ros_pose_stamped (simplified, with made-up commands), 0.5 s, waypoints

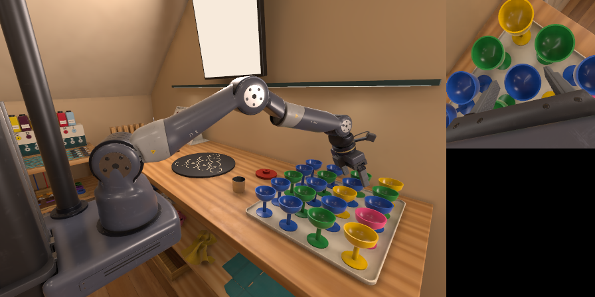R 735 -356 114, 38 -27 -88, -58 -81 0, 86. Base. Camera -67 -523 445, 64 70 -30, 73 -68 -2
pose: {position: {x: 0.7348, y: -0.3564, z: 0.1139}, orientation: {x: 0.924, y: -0.297, z: 0.230, w: 0.074}}
gripper: {position: 0.0857}
base: {forward: 0.0000, left: 0.0000, turn_left: 0.000}

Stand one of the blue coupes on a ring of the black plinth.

pose: {position: {x: 0.7348, y: -0.3567, z: 0.0929}, orientation: {x: 0.923, y: -0.297, z: 0.234, w: 0.075}}
gripper: {position: 0.0647}
base: {forward: 0.0001, left: -0.0002, turn_left: 0.000}
